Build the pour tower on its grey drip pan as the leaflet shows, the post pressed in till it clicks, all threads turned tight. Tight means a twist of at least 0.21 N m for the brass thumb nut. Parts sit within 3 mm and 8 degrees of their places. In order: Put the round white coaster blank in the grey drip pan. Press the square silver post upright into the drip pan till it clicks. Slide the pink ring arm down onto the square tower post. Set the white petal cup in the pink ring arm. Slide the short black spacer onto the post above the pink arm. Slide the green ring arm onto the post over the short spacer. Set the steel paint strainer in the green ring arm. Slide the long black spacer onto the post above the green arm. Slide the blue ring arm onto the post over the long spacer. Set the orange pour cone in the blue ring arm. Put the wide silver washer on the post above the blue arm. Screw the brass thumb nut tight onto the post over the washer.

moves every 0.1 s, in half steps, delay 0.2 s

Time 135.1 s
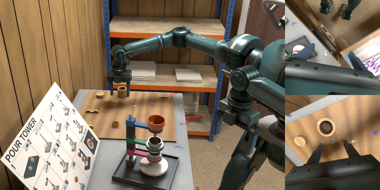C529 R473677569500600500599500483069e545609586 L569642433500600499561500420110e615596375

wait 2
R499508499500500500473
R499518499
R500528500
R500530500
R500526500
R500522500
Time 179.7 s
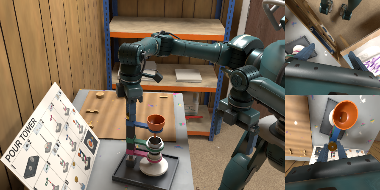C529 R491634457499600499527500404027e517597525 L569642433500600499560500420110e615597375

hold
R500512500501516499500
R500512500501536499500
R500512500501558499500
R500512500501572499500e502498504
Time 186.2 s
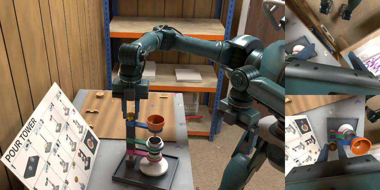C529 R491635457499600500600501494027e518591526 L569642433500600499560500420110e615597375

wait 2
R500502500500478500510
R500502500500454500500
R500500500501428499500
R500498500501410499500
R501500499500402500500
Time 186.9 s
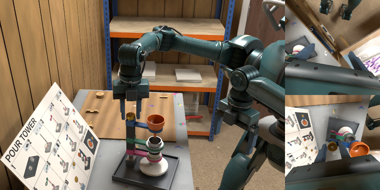C529 R490635457499600500598501518037e518591526 L569642433500600499561500420110e615597375

R500500500500398500500
R500498500500398500500e502498504
R500498500500400500500
R500498500500414500500
R500500500500434500500
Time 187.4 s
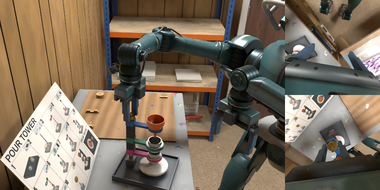C529 R491634457500600500544500590037e518592526 L569642433500600499560500420110e615597375

R500500500499464501500
hold
hold
R500500500500500500493
hold
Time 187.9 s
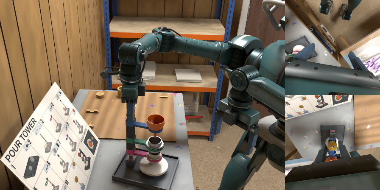C529 R491634457499600500505501600037e518593526 L569642433500600499560500420110e615597375

hold
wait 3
R500500500500500500493
hold
R500500500500500500493
hold
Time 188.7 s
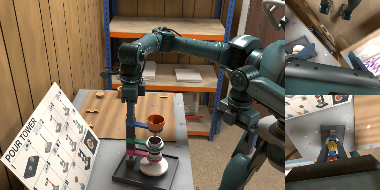C529 R491634457499600499505501600028e518592526 L569642433500600499561500420110e615597375

hold
hold
R500508500500502500500
R500512500500504500500
R499514501
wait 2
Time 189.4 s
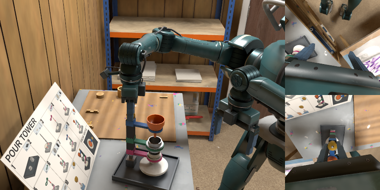C529 R491634457499600499506501600027e518593526 L569642433500600499560500420110e615597375

R500514500501540499500
R500512500501572499500
R499512501501554499500
hold
hold
hold
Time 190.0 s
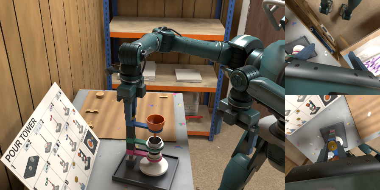C529 R491634457499600500539501592027e518592526 L569642433500600499560500420110e615597375

R501512501501540499500
R501512501501572499500
R499512501501556499500
hold
hold
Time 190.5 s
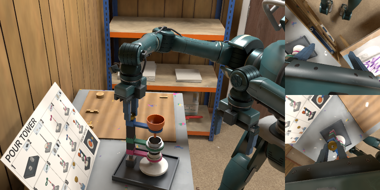C529 R491634457499600500562501579027e518592526 L569642433500600499561500420110e615597375

hold
R501512501500542497500
R501512501500574497500e502494504
R500512503501554499500
R500510503501522499500
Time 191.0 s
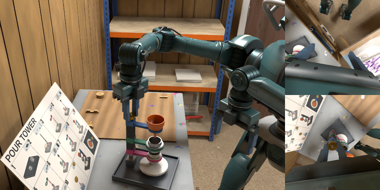C529 R491634457499600500577501564027e518592526 L569642433500600499560500420110e615597375

hold
hold
R500510503501504499504
hold
hold
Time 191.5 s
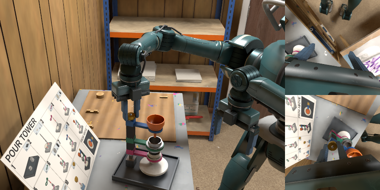C529 R491634457499600500589501545028e518591526 L569642433500600499560500420110e615597375

hold
hold
R500510503500500500500
R500508503500498500500
R500506503
R500502503501498499500
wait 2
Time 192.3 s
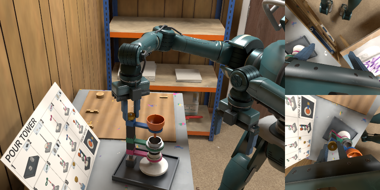C529 R491634457499600499589501545029e518591526 L569642433500600499560500420110e615597375

hold
hold
hold
R501502501501500499517
hold
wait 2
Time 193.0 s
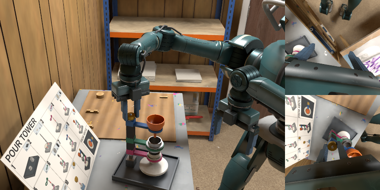C529 R491635457500600500589500546035e518591526 L569642433500600499560500420110e615597375

hold
hold
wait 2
R500486500500500500534
R500468500
R503446500
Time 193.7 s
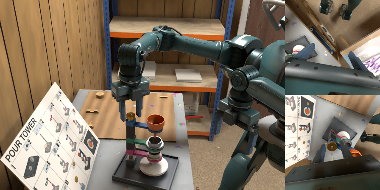C529 R491635457500600500589500546045e518591526 L569642433500600499560500420110e615597375

R510436501
R527432506
R543434510
R554442512e515460522
R561452513e519450526
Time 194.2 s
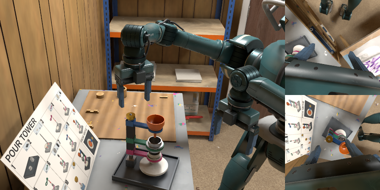C529 R495619458500600500589500546079e520585525 L569642433500600499560500420110e615597375

R551464512e518458519
R534476507500500500500e512476514
R517490502
hold
hold
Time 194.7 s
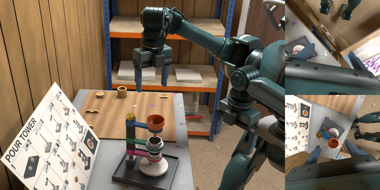C529 R507608461499600500589501546079e524575531 L569642433500600499560500420110e615597375

hold
hold
hold
hold
hold
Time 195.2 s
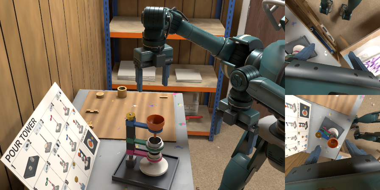C529 R508608461500600500589500546079e524575531 L569642433500600499560500420110e615597375

hold
hold
hold
hold
hold
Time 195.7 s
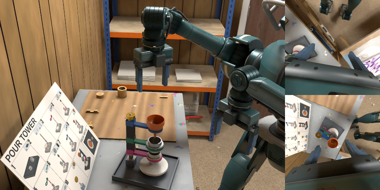C529 R508608461500600500589500546079e524575531 L569642433500600499560500420110e615597375

done
